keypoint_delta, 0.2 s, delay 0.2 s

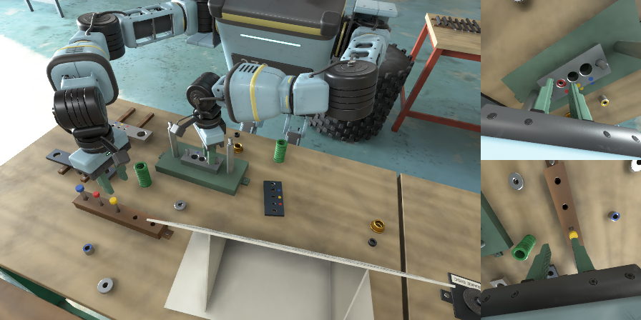R -274 504 419, 1 100 1, -43 1 -90, 36. L -68 552 562, 0 100 0, -42 0 91, 27. Base. Camera 617, 3 71 71, 100 -4 0

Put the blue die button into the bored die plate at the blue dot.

R520519459501500497497499499 L510434477 B500500500
